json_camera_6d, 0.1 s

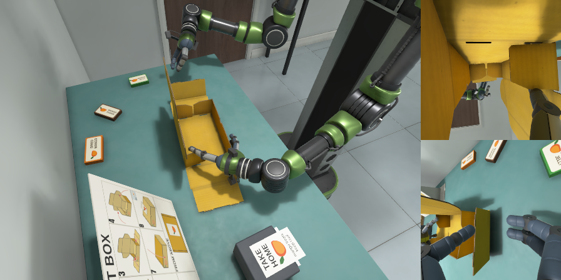R -135 -273 978, -35 92 17, -31 -29 90, 48, tips 0 -33 129, 12 32 131, -12 32 131. L 10 15 818, -46 -44 77, -89 21 -41, 126, tips 0 75 146, 12 -74 146, -12 -74 146. Base. Camera 714, 2 -62 -78
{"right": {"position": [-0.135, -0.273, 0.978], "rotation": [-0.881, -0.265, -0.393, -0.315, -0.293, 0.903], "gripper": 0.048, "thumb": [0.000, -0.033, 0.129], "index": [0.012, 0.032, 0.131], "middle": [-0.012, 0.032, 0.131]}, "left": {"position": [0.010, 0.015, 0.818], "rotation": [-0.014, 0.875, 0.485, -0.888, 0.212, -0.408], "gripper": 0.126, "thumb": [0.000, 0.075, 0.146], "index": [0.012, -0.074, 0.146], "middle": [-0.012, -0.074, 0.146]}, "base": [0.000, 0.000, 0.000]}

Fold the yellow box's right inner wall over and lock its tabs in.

{"right": {"position": [-0.124, -0.251, 1.040], "rotation": [-0.874, -0.301, -0.381, -0.323, -0.226, 0.919], "gripper": 0.048, "thumb": [0.000, -0.033, 0.129], "index": [0.012, 0.032, 0.131], "middle": [-0.012, 0.032, 0.130]}, "left": {"position": [0.012, 0.022, 0.830], "rotation": [0.040, 0.858, 0.512, -0.899, 0.255, -0.355], "gripper": 0.118, "thumb": [0.000, 0.069, 0.147], "index": [0.012, -0.074, 0.147], "middle": [-0.012, -0.074, 0.146]}, "base": [0.000, 0.000, 0.000]}
